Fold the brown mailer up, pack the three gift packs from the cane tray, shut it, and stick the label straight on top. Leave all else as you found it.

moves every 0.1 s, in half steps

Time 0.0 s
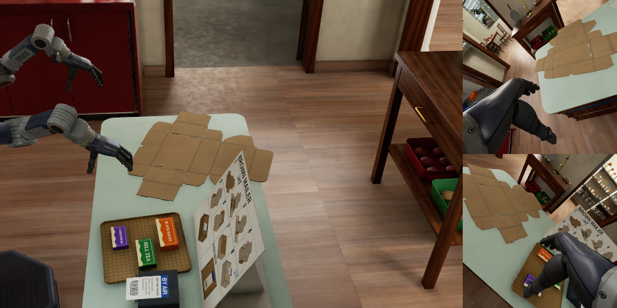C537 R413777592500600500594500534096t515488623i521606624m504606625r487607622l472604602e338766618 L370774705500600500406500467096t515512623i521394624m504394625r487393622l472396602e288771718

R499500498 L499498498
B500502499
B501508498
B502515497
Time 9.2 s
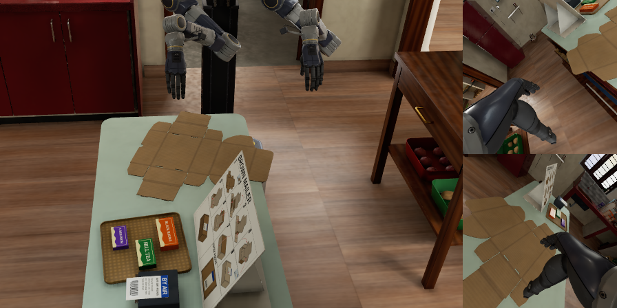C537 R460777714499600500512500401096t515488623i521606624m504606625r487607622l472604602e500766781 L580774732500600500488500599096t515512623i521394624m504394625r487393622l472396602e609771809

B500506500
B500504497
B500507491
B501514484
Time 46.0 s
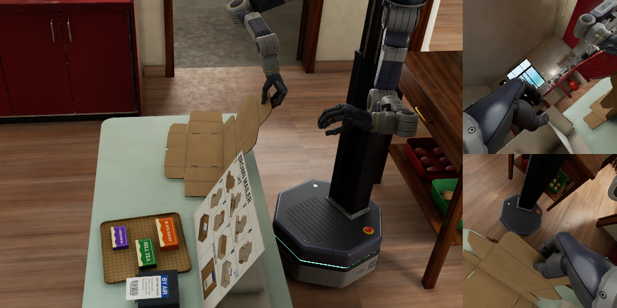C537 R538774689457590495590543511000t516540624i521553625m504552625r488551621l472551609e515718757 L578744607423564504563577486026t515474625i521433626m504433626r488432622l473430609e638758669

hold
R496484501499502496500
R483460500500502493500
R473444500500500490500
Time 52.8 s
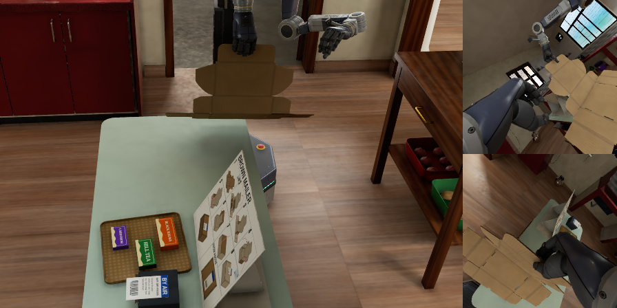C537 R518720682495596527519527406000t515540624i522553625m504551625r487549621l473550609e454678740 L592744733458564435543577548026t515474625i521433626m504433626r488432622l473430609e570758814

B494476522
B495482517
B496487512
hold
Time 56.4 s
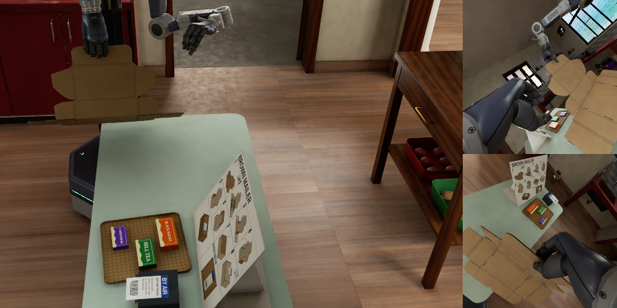C537 R399720670491596526532527409000t515539624i522553625m504551625r487549621l473550609e327678719 L466744730467564430537576553026t515474625i521433626m504433626r488432622l473430609e432758808

B501470542
B501466548
B502462553
B503459557
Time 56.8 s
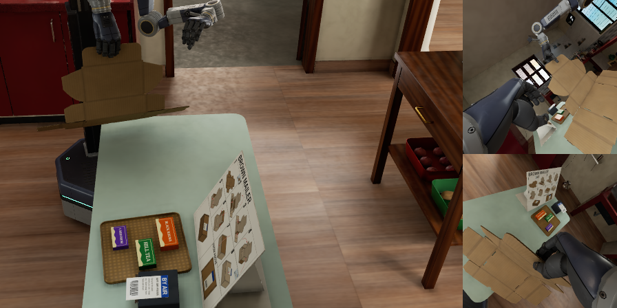C537 R408720672487596524546527415000t515539624i522553625m504551625r487549621l473550609e328678710 L464744742478564426528576558026t515474625i521433626m504433626r488432622l473430609e420758813

B503456562
B503453567
B503450570
B503448573
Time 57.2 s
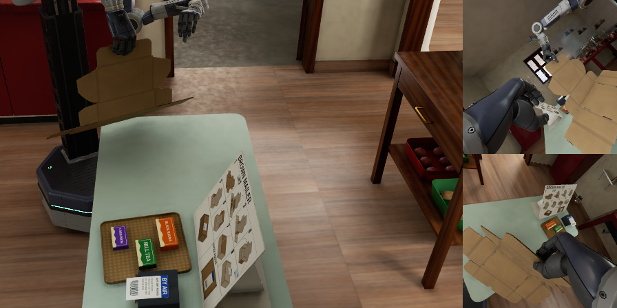C537 R418720677482596521562527427000t515539624i522553625m504551625r487549621l473550609e332678699 L458744758494564423515576563026t515474625i521433626m504433626r488432622l473430609e401758818

B504446576
B504444579
B504443580
B504442581
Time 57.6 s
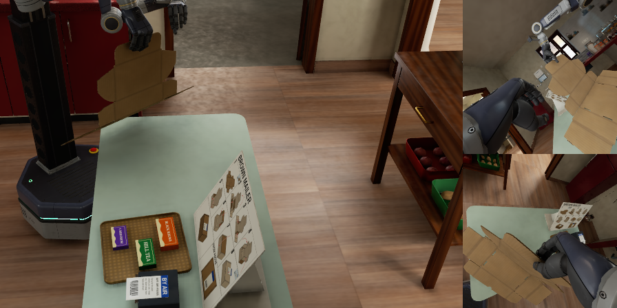C537 R428720686478596516578527444000t515539624i522553625m504551625r487549621l473550609e340678686 L448744774513564424499576564026t515474625i521433626m504433626r488432622l473430609e378758818

B505441582
Ri498485493m500496498r501495498 B505442583
B505442582
B504443580
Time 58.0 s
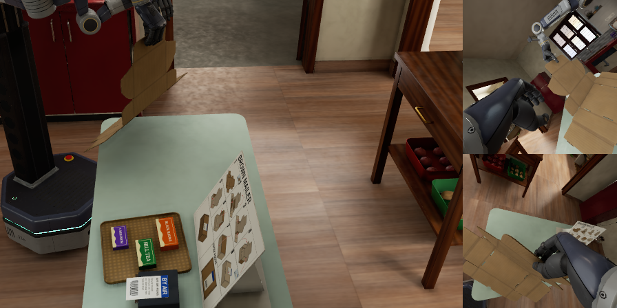C537 R437720698474596510590527466000t516539624i525551624m504551624r487549621l473550609e352678675 L433744787532564430483576562026t515474625i521433626m504433626r488432622l473430609e354758812

B504444579
B504445577
Rt499528487i494486493r502494497 B504447574
B503449571
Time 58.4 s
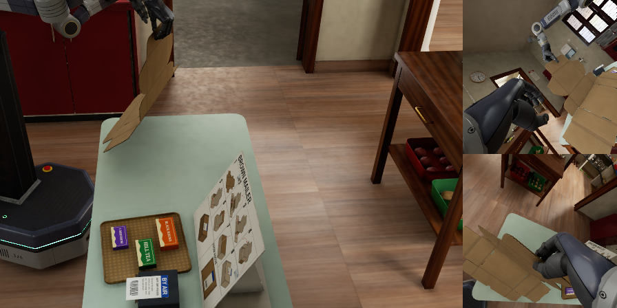C537 R441720710473596504596527488000t515539624i520552624m504551624r488548621l473550609e364678668 L417744796548564440469576556026t515474625i521433626m504433626r488432622l473430609e334758802

B503452568
Ri502487494r500498499 B503455564
B503458559
B502461555
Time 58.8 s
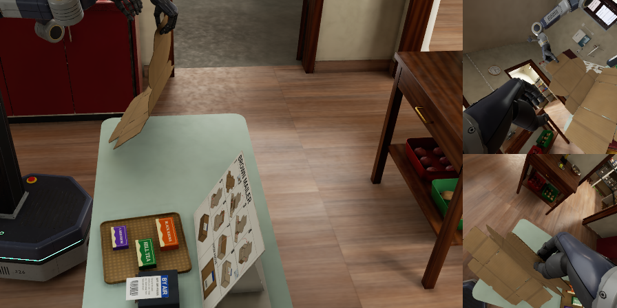C537 R443720720473596498596527507000t514539624i520553625m504551624r488547621l473550609e376678664 L402744800559564450458576549026t515474625i521433626m504433626r488432622l473430609e319758789

B501465550
B501469544
B501473537
B501477531
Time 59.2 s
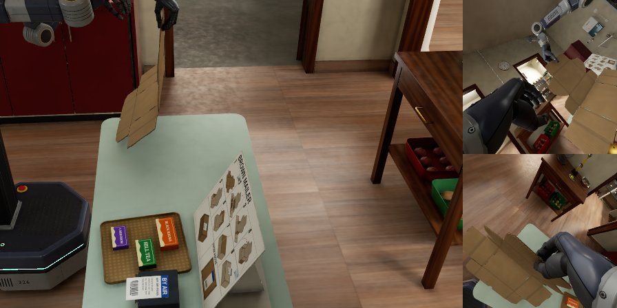C537 R443720727473596495594527520000t514539624i521553624m504551624r487548621l473550609e384678663 L392744801565564458452576543026t515474625i521433626m504433626r488432622l473430609e310758779

B500482526
B500487520
B500491512
B500495505
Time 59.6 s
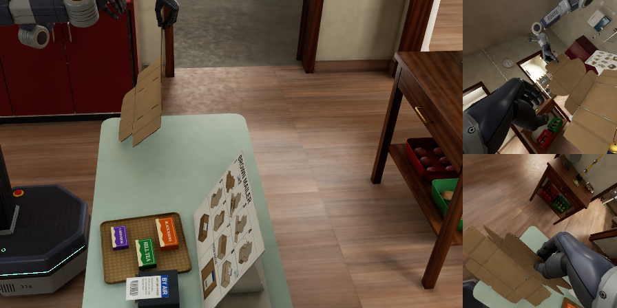C537 R443720730474596493593527525000t514539624i521553624m504551624r487548621l473550609e388678663 L388744801567564462450576541026t515474625i521433626m504433626r488432622l473430609e307758774

B500494501
B500484500
B500469500
B500457500
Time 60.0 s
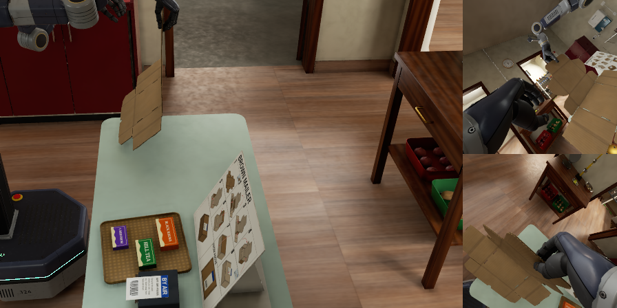C537 R444720723474596492593527525000t514539624i521553624m504551624r487548621l473550609e389678655 L389744794567564461450577540026t515474625i521433626m504433626r488432622l473430609e308758766

B500449500
Rt503527487i499486494 B500444500
B500444500
B500449501
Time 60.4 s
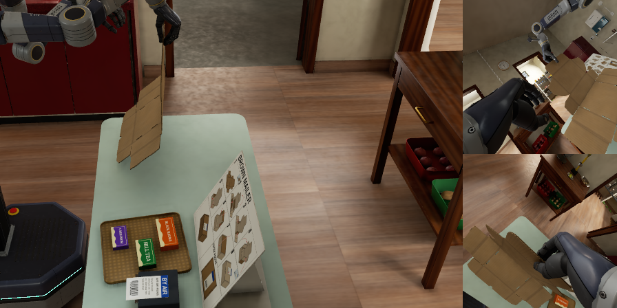C537 R447720695473596494593527525000t514540624i519553625m504551624r488547621l473550609e392679631 L392743767567564462450576541026t515474625i521433626m504433626r488432622l473430609e311758743

B500458501
B500470500
B500484500
hold
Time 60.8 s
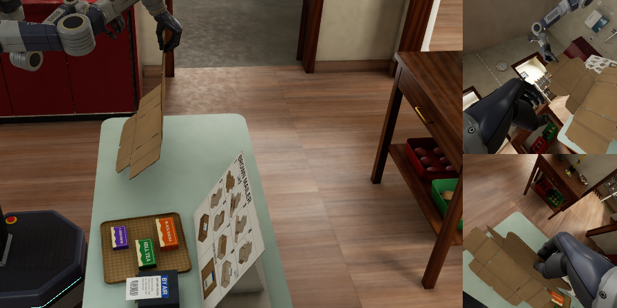C537 R449720684473596494593527525000t514540624i519553625m504551624r488547621l473550609e394678618 L394743755567564462450576541026t515474625i521433626m504433626r488432622l473430609e313758729

hold
hold
hold
hold
